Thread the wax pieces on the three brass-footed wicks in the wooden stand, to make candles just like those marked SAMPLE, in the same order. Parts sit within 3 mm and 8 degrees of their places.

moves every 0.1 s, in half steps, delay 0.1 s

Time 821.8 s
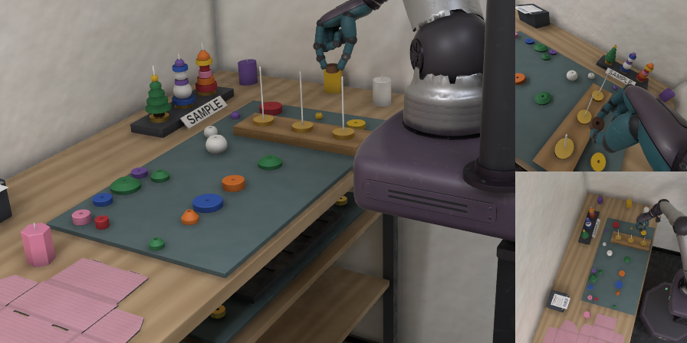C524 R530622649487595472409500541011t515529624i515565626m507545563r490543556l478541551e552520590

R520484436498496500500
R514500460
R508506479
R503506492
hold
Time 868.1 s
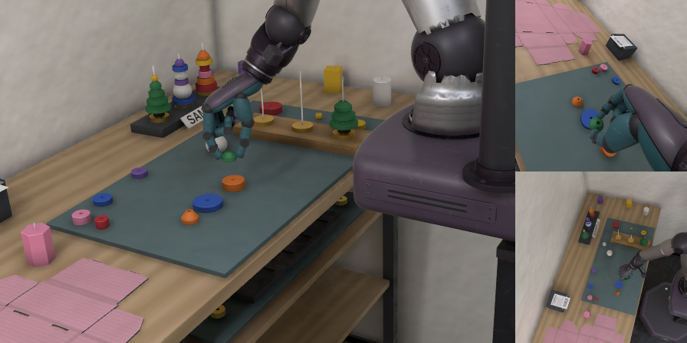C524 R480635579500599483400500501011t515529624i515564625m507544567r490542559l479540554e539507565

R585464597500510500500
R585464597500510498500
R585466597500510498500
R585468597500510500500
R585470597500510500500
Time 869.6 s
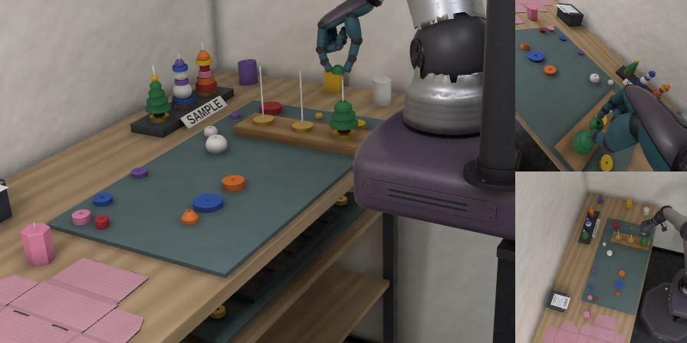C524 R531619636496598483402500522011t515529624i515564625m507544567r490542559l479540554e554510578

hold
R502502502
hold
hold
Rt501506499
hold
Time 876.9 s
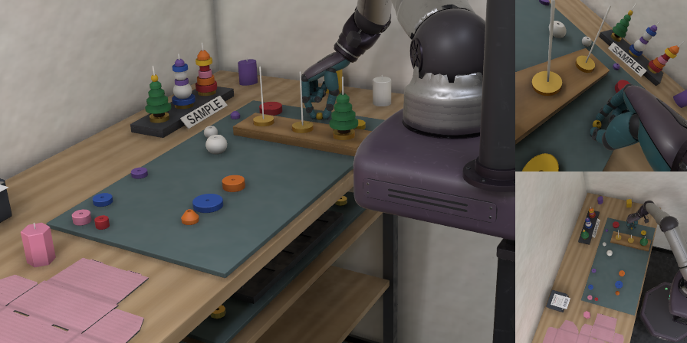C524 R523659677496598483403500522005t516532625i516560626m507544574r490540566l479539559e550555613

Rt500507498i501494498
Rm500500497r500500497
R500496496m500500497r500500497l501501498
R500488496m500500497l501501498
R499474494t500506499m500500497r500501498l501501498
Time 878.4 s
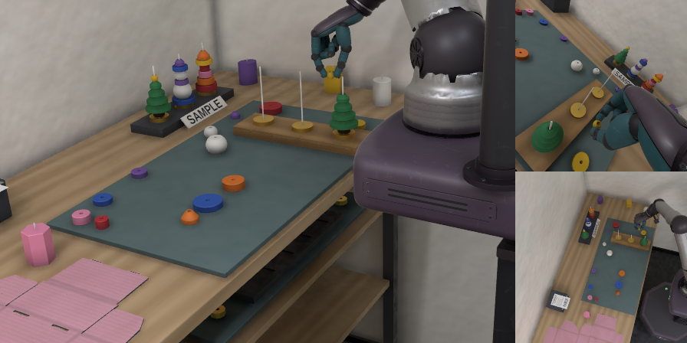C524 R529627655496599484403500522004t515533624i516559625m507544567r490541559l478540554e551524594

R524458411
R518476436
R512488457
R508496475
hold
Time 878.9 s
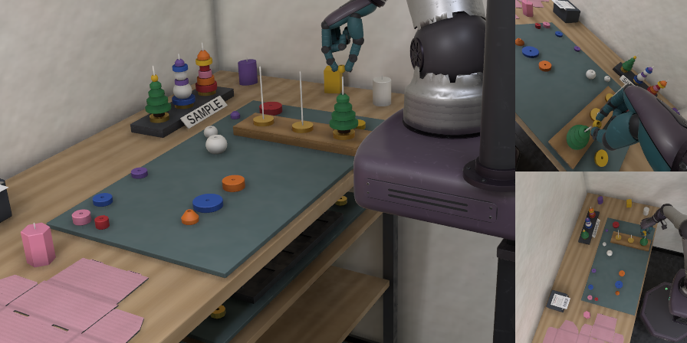C524 R533621639496599483403500522004t515533624i516559625m507544567r490541559l478540554e554512581

hold
hold
R500504496
R500506496
R500510496
R500512498
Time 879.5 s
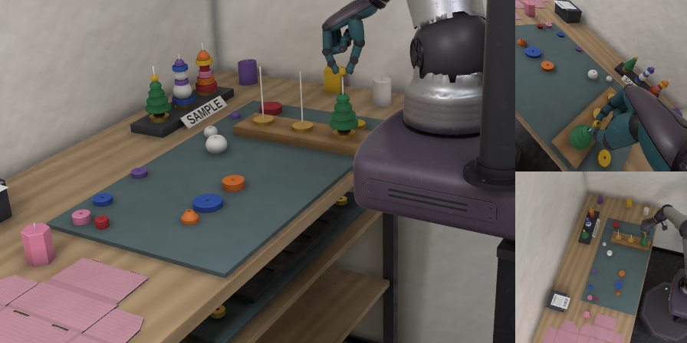C524 R533621638496598483402500522004t515533624i516559625m507544567r490541559l478540554e554512580

R502516498
R502520498
R502524498
R502528498
R502530498
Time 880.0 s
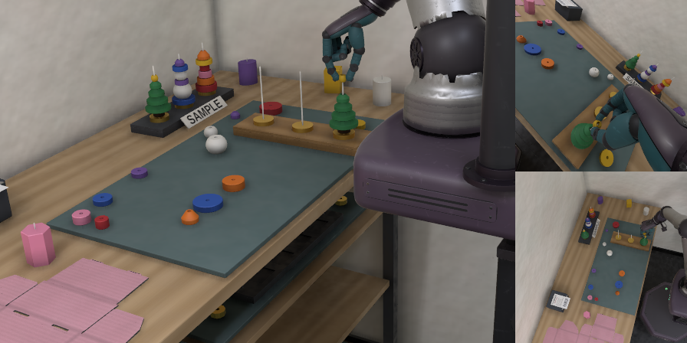C524 R533625638496598483402500522004t515533624i516559625m507544567r490541559l478540554e554513582

R502528498
R500524500
R500516500t501505499i501497500
Rt500502500i500499500
R502504498t500499500i500501500
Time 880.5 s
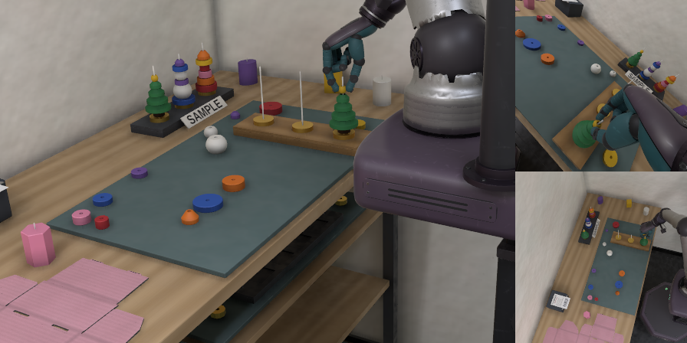C524 R533631638496598483403500522004t515533624i516560626m507544567r490541559l478540554e554516586

Rt500496500i499503499
Rt500494500i500505500
Rt500494500i499507500m500499503r500500502l500500502
Rt500496500i500505500m500498504l500500503
Rm500499504l500500503
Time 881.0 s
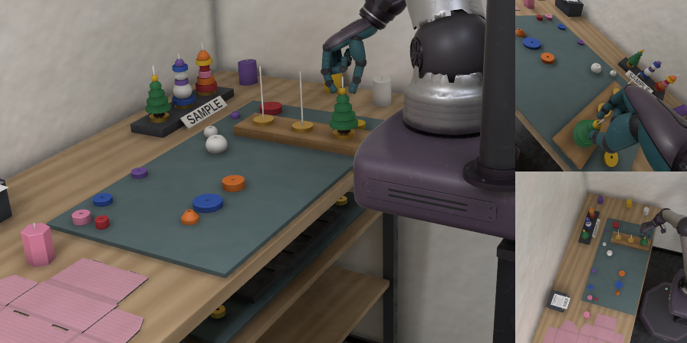C524 R533631638496598483403500522013t515527625i515566625m507544568r490541560l478540554e554516586

Ri500501500m500499503r500500502
Rl500500502
Rm499500502r500500502
Rr500500502
Rm500501502r500500502
Rr500500502l501499501
hold
R500492498t500488500i499512500r500499501
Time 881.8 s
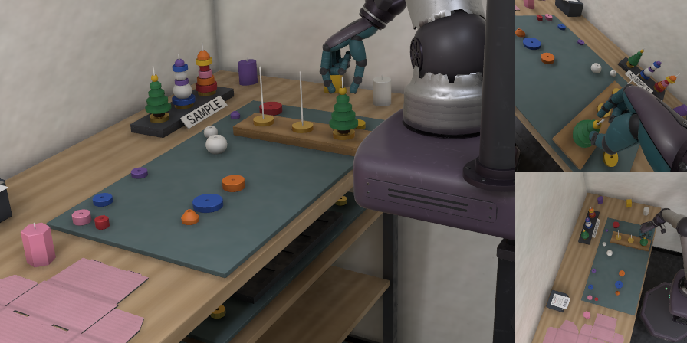C524 R533631638496598483402500522015t515526625i516568625m507543574r490541565l478540559e554516586

R500480498t500481500i499519500r500499501l500499501
R495464492t500483500e492484477
R486450483i500509500
R466452463498500500500
R442468441496500500500
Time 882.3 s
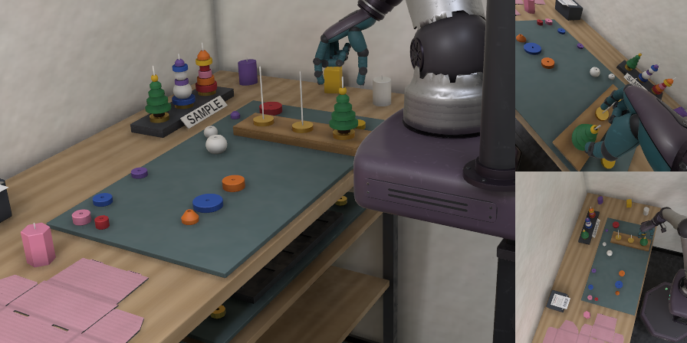C524 R531625637496598483402500522042t515508625i515586625m507543574r490540566l478539560e553514583

R425492423494500501500
R414508416494500503500
R414520414494500503500
R414526414494500503500
R416530413494500501500
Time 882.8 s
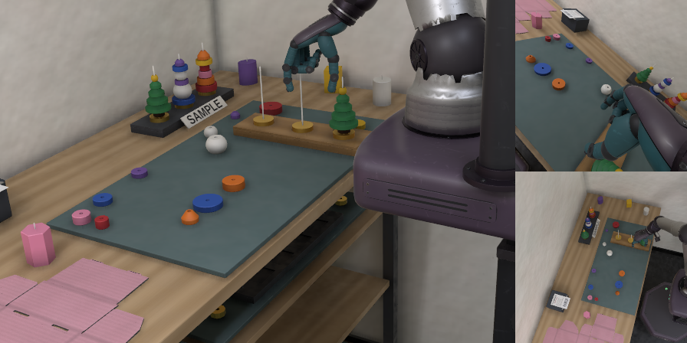C524 R515625622495598479403500522043t515507625i515587625m507543574r490540566l478539560e550508574

R416534413494500501500
R414536414494500501500
R416538415494500503500e466508497
R416540415494500503500
R418544417
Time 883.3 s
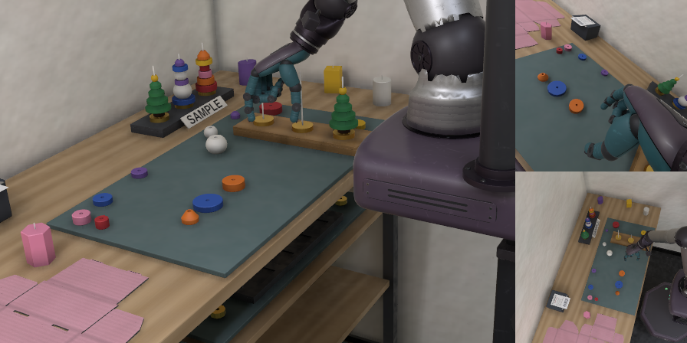C524 R496633604495597475402500522043t515507625i515587625m507543574r490540566l478539560e544508571

R418546417496500502500
R420548419494500503500
R420550419
R422554421494500501500
R431554428
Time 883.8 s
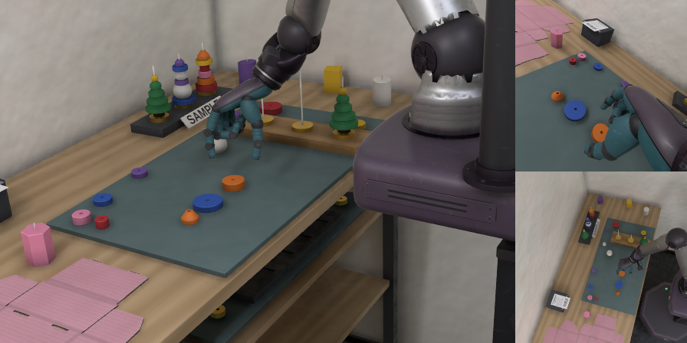C524 R478643587494596471402500522043t515507625i515587625m507543574r490540566l478539560e536513575

R447548445496500500500
R464538463
R480528480
R491518489
hold
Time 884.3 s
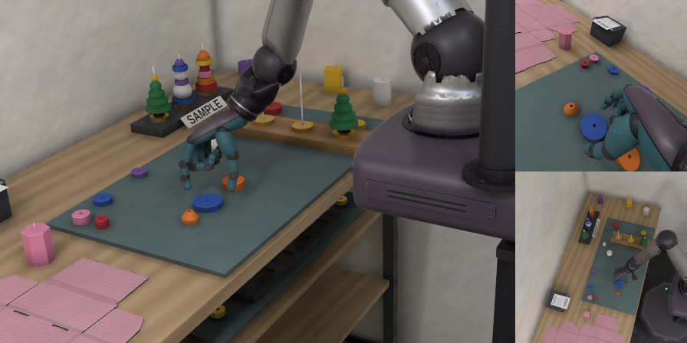C524 R468652578494595469402501522043t515507625i515587625m507543574r490540566l478539560e526520579

hold
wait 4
R502498502
hold
hold
hold
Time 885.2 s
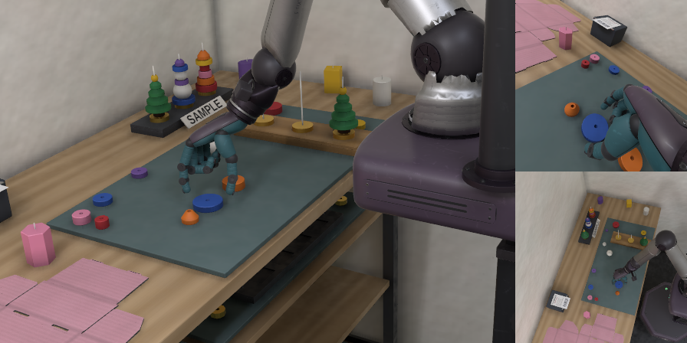C524 R468653578494595469402501522043t515507625i515587625m507543574r490540566l478539560e525521580

R500510500
R498520500t500503500i500497500
R498530500t500504500i500496500m500500499l501501499
R500528502i500496500m499500500l501500500
R502524500t500504500i500495500
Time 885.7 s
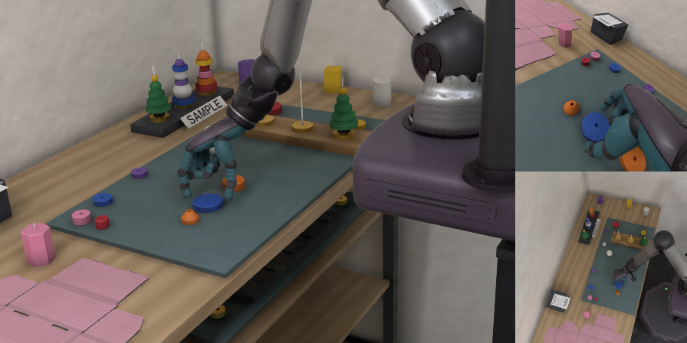C524 R467656578494595469402501522039t515510625i515584625m507543574r490540566l479539559e524524581

R502516500i500495500m500500501
Rt500503500i500495500
Rt500503500i500495500
R502502500i501500500
Rt500499500
Rt500504500i501495500m500500499l500500499
Rt499505499i500493499m500500497r500500497l500500498
Rl500500497
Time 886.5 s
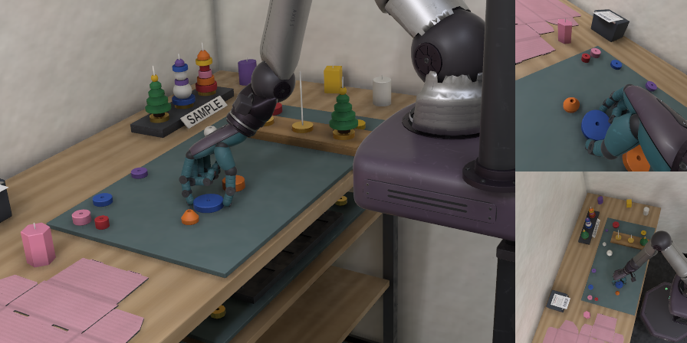C524 R467659578494595469402501522035t516512625i516579626m506543574r490540566l479539559e522526582

Rt500506499m500500497r500500497
R504498500m500500497r500500497l501500497
R504490502t500507500m500500497l501501498
R507478507
R511466515i501494500m500500497r500501498l500501499
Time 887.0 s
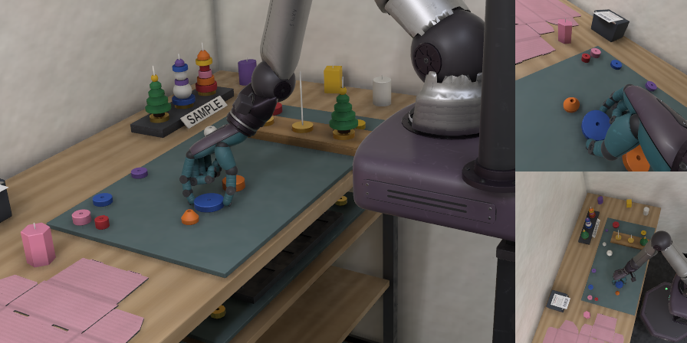C524 R468658578494595469402501522033t515513624i515578625m506543569r490540561l479539555e522526582

R521452532
R535438553
R545430574
R554430585
R557434591
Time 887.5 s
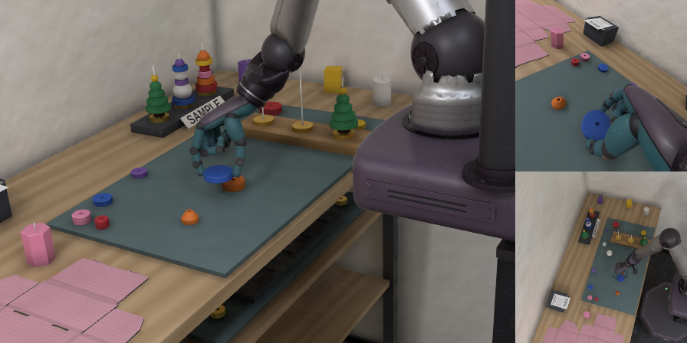C524 R473647588493595469402500522033t515513624i515578626m506543566r490541560l479540554e530519580

R561440593
R561442595
R561444597
R561448597
R561450599e517500508
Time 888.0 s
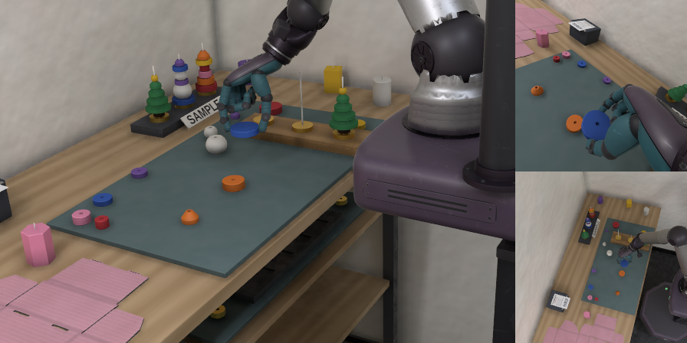C524 R486634607493595469402500522033t515513624i515578626m506543566r490541560l479540554e539513577

R561452599e513506515
R561454599e512510521
R562456601
R564460601
R564464603
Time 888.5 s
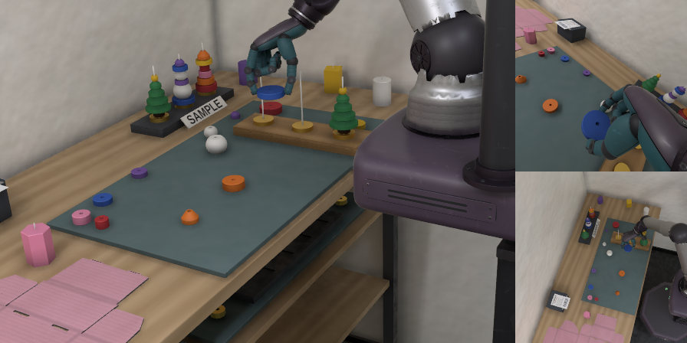C524 R499625629493595469402500522033t515513624i515578626m506543566r490541560l479540554e542514580

R564468603
R559474593
R549484576
R533496551
R521506530
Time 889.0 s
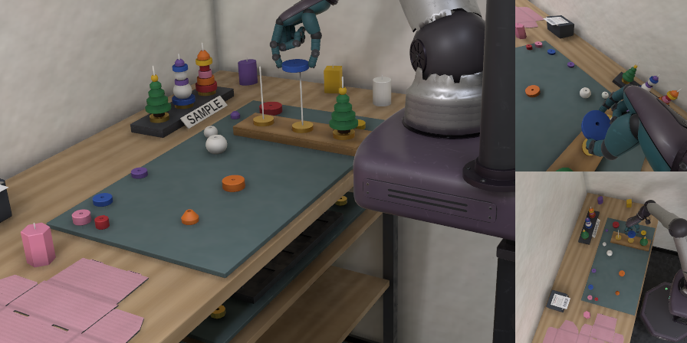C524 R511619648493595469402500522033t515513624i515578626m506543566r490541560l479540554e546520589

R511508515t502506499i500494499m500501500r499501499l500501499
hold
hold
hold
hold
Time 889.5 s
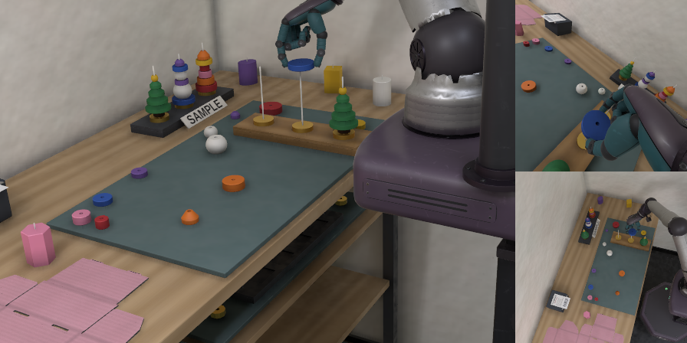C524 R513621651493595469402500522033t517513624i515577625m506544566r490542559l478541553e547523592

hold
hold
R500498496t499506500
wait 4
R500502498
R498506500
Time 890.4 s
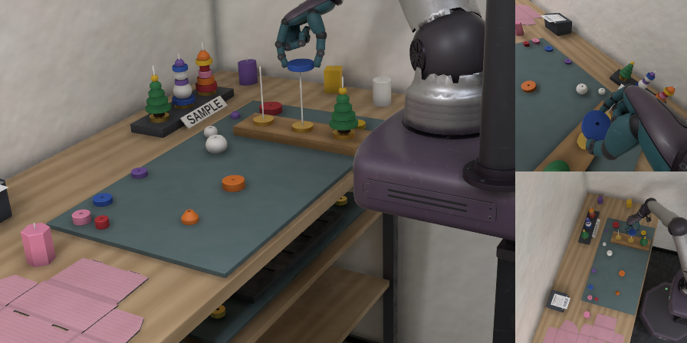C524 R513621651493595469402500522033t515513624i515577625m506544566r490542559l478541553e547523592

R498510500
R498512498
R500516498
R502518496
R502526498e493514511
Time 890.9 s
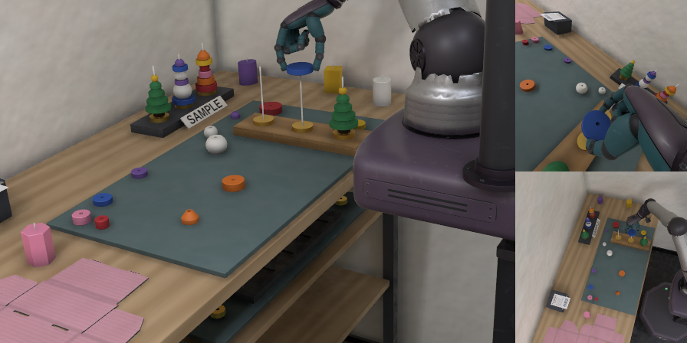C524 R512623651493595469402500522033t515513624i515577625m506544566r490542559l478541553e547524593

R502538498e492520517
R500562498e492532527
R500584498e495542537
R502598498e496552543
R502600498e496556543
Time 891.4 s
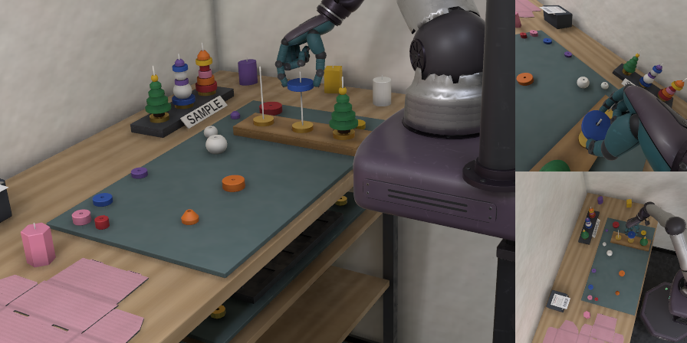C524 R512633651494595469402501522033t515513624i515577625m506544566r490542559l478541553e546529597

R502582498e497548534
R502560498e498536524
R502536498
R500522496t501505500i500496500
R500510498t500502500i500499500
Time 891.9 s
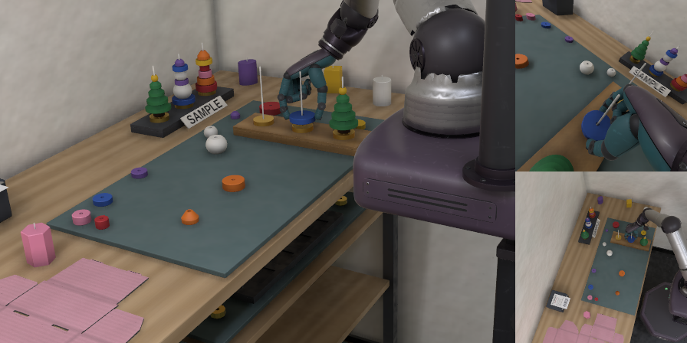C524 R513649651494595469402501522033t515513624i515577625m506544566r490542559l478541553e546538604

R500506496t500499500i500501500
Rt500496500i500503500
Rt500494500i500505500
R502498498t500494500i500508500m500499504r500499503l500500502
Rt500497500i500506500m500499505r500498503l500500503
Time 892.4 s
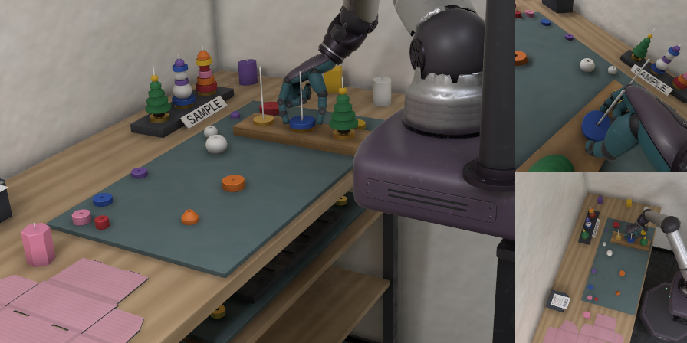C524 R512651651493595469402500522038t515509624i515581625m506544566r490542559l478541553e546539604

Rm500500506r501498504l501498505
Rt500501500m500500504r500499503l501498503
Rr500500502l501499503
Rr500500502
Rm500500501l500500501
Rr500500502
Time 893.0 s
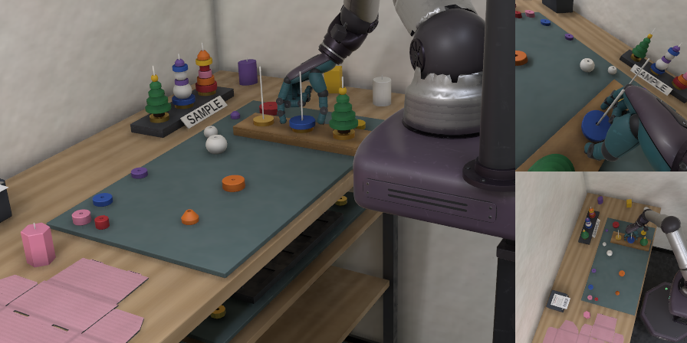C524 R513651651493595469402500522043t515507624i515586625m506543574r490539565l479539559e546539604

Rr500501501
hold
R500492498
R500480498
R500458498
R502436498
R500412498t500505500i501495500
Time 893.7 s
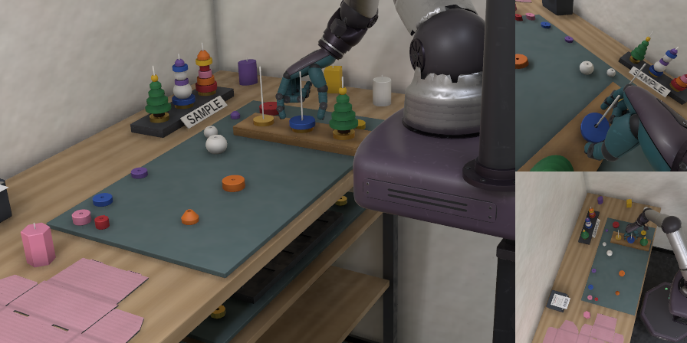C524 R512647651493595469402500522043t515507624i515586625m506543574r490540566l479539559e546537603

R500392496
R489382493i500496500
R473380488502500500500t500504500i500496500m500500499e489440443
R446406481t500501500i500499500m499500500
R415448472502500500500t500503500i500496500m500500499
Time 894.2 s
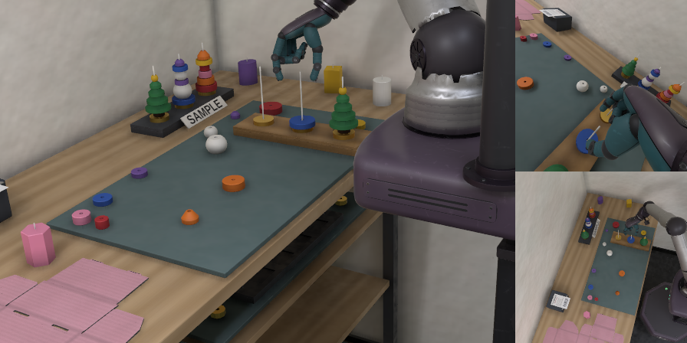C524 R510625650493595470402500522034t515513624i515581625m506543574r490540566l479539559e546525594

R396496465502500500500t500499500i500501500m500500501
R390534464504500500500
R394558466
R401572467504500500500
R407580469
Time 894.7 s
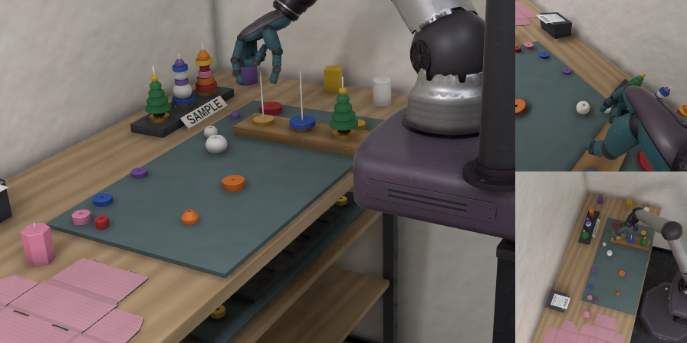C524 R489627644494596472402501522035t515512624i515581625m506543575r490540566l479539559e538523589

R411584470504500500500
R421580473e453548516
R438568480e459542514
R459550486e471534511
R477534490e483522508
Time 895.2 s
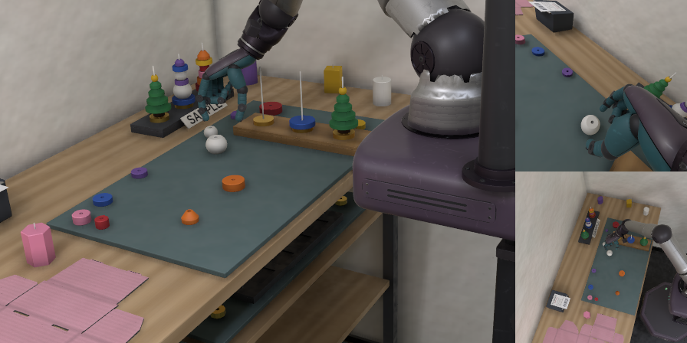C524 R471644640495596473402501522035t515512624i515581625m506543575r490540566l479539559e528532593

R487520493502500502500
hold
hold
hold
hold
hold
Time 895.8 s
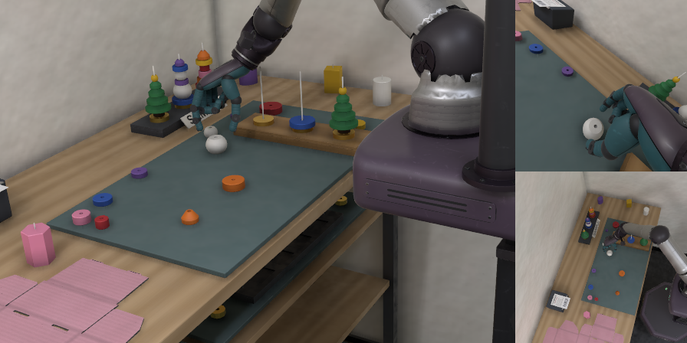C524 R469647639494596474402500522035t515512624i515581625m506543575r490540566l479539559e526535594

hold
R502498500
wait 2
R500516500
R498532500t500501500
R498546500t500505500i500495500m500500499
R498546500
R500534500t500505500i500495500
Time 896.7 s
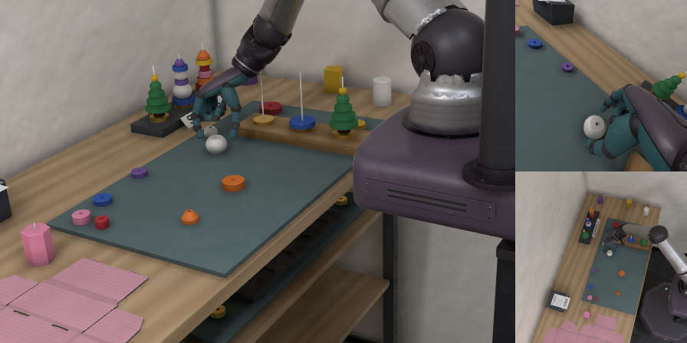C524 R469653639494596474402500522032t515515624i515579625m506543574r490540566l479539559e526538596

R500522498t500504500i500495500
Rt500504500i500495500m500500501
R502504498t500504500i500495500
Rt499500500i500499500
Rt500504499i500495499m500500499r500500499
Rt500508498i501491498m500500497r500500497l501500497
hold
